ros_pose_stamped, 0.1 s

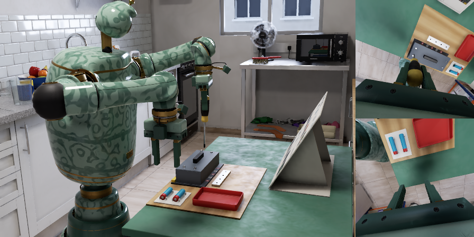R 417 -338 177, 0 1 -100, 99 -11 0, 50. L 430 102 242, 4 -2 -100, 8 -100 2, 29. Base. Camera 768 -1375 568, -28 93 -24, 96 28 -3
right_pose: {position: {x: 0.4172, y: -0.3382, z: 0.1769}, orientation: {x: -0.744, y: -0.668, z: -0.003, w: 0.002}}
right_gripper: {position: 0.0501}
left_pose: {position: {x: 0.4300, y: 0.1020, z: 0.2419}, orientation: {x: 0.999, y: 0.042, z: 0.018, w: 0.010}}
left_gripper: {position: 0.0289}
base: {forward: 0.0000, left: 0.0000, turn_left: 0.000}

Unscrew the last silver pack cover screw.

right_pose: {position: {x: 0.4172, y: -0.3383, z: 0.1769}, orientation: {x: -0.744, y: -0.668, z: -0.004, w: 0.001}}
left_pose: {position: {x: 0.4359, y: 0.1003, z: 0.2422}, orientation: {x: 0.979, y: -0.201, z: 0.022, w: 0.016}}
left_gripper: {position: 0.0190}
base: {forward: 0.0001, left: -0.0001, turn_left: 0.000}
